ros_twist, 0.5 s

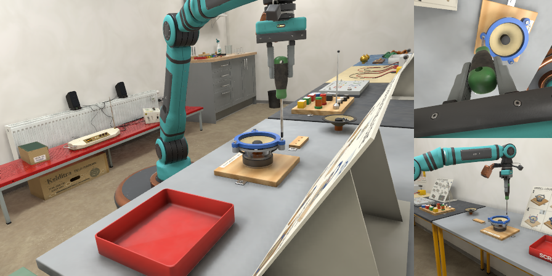R 850 -74 262, 1 0 -100, -69 -72 -1, 32. Camera 1368 -647 346, -80 53 -30, 57 82 -8

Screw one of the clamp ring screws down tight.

twist: {linear: {x: 0.002, y: 0.001, z: -0.009}, angular: {x: -0.01, y: -0.01, z: -1.33}}
gripper: {position: 0.022}
